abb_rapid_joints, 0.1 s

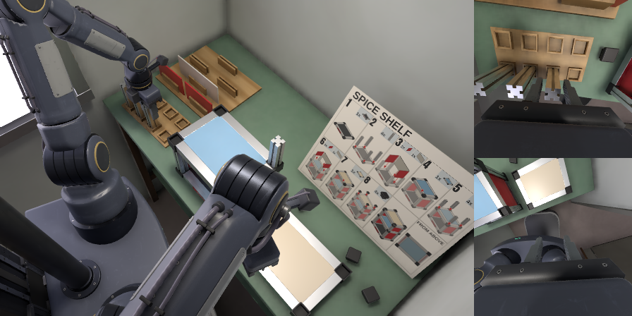R joints -55 -6 -23 103 -19 93 33, 303 -170 1145, 0 0 -100, 1 -100 0, 42. L joints 67 10 24 124 -32 37 0, 259 431 866, 0 0 -100, 35 -94 0, 42. Torso joints 496. Base. Camera 211 -342 1746, 22 49 -85, 92 -40 0
T_ROB_R: MoveAbsJ [-54.8,-5.5,-23.0,103.3,-18.8,92.6,32.8], vmax, fine, tool0;
T_ROB_R: g_MoveTo 42.3;
T_ROB_L: MoveAbsJ [66.8,10.2,23.5,124.0,-31.7,36.6,0.4], vmax, fine, tool0;
T_ROB_L: g_MoveTo 41.5;
Set_torso [495.6];
Set_base [0.0,0.0,0.0];

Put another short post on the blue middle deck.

T_ROB_L: MoveAbsJ [66.8,10.1,23.6,124.0,-31.6,36.7,0.3], vmax, fine, tool0;
T_ROB_L: g_MoveTo 1.5;
Set_base [0.1,0.3,0.0];
